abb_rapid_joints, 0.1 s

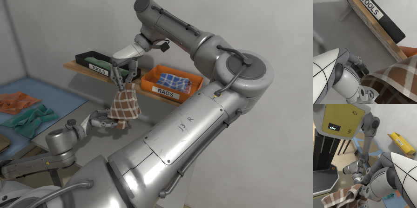R joints 102 53 -71 93 148 -87 -67, 533 -69 438, -5 0 -100, -70 71 4, 0, tips 17 40 134, 24 53 135, 8 53 136, -11 52 132. L joints 13 19 -50 118 -43 -49 147, 571 -15 230, 58 -81 -9, -81 -58 1, 40, tips 14 -23 134, 25 -79 135, 7 -79 135, -12 -79 131. Torso joints 761. Base. Camera 62 -352 752, 78 25 -57, 38 -91 13
T_ROB_R: MoveAbsJ [102.4,52.8,-70.9,93.1,147.7,-87.0,-67.1], vmax, fine, tool0;
T_ROB_R: g_MoveTo 0.0;
T_ROB_R: Set_thumb [16.8,40.3,134.3];
T_ROB_R: Set_index [24.2,53.0,135.3];
T_ROB_R: Set_middle [7.7,53.2,136.3];
T_ROB_R: Set_ring [-11.4,51.6,131.8];
T_ROB_L: MoveAbsJ [13.1,18.6,-50.0,117.9,-42.8,-49.3,146.7], vmax, fine, tool0;
T_ROB_L: g_MoveTo 39.9;
T_ROB_L: Set_thumb [14.0,-23.1,134.3];
T_ROB_L: Set_index [24.9,-79.1,135.3];
T_ROB_L: Set_middle [6.7,-79.2,135.3];
T_ROB_L: Set_ring [-11.6,-78.7,131.5];
Set_torso [761.1];
Set_base [0.0,0.0,0.0];

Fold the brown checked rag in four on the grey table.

T_ROB_R: Set_thumb [18.8,63.3,125.3];
T_ROB_R: Set_index [21.2,39.5,129.7];
T_ROB_R: Set_middle [6.0,45.2,132.0];
T_ROB_R: Set_ring [-11.4,51.5,131.8];
T_ROB_L: g_MoveTo 30.9;
T_ROB_L: Set_thumb [15.0,-28.0,134.3];
T_ROB_L: Set_index [24.9,-74.1,135.3];
T_ROB_L: Set_middle [6.7,-74.2,135.3];
T_ROB_L: Set_ring [-11.6,-73.7,131.5];
